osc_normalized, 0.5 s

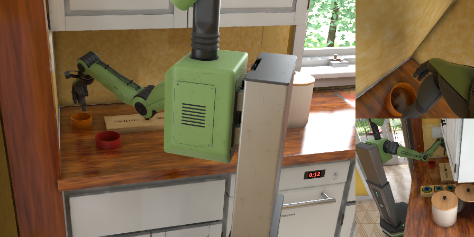R 663 -447 89, 0 0 -100, 72 -70 0, 78, tips 15 0 124, 24 93 125, 6 93 126, -10 40 66. Base. Camera -185 937 710, 28 -88 -39, -95 -31 2

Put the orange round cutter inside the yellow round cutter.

[0.014, 0.006, -0.186, -0.003, 0.002, 0.025, -1.00, 0.000, -0.038, 0.000, -0.001, 0.043, -0.003, 0.000, 0.044, 0.000, 0.000, 0.000, 0.000, 0.001, 0.000, 0.001]
